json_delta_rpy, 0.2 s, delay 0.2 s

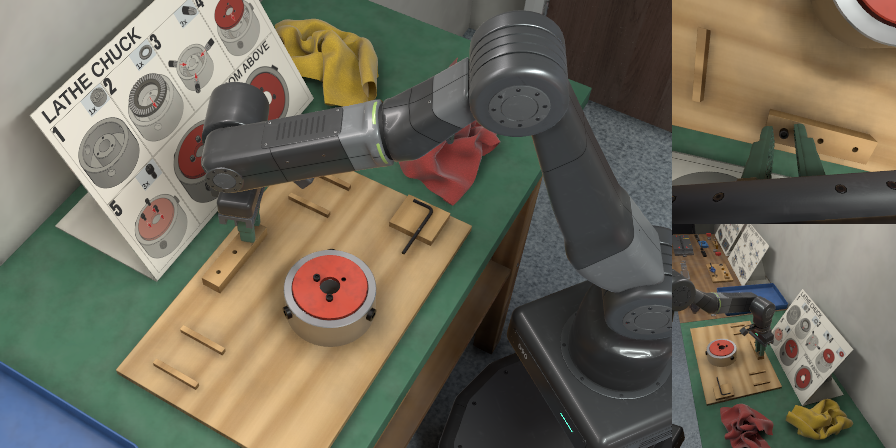R 515 -316 46, 0 0 -100, 56 83 0, 20. Camera 715 489 1147, -23 -55 -80, -92 39 -1

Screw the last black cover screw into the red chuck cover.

{"arm": {"position": {"x": -0.5, "y": 0.8, "z": -0.3}, "grip": 0.00}}
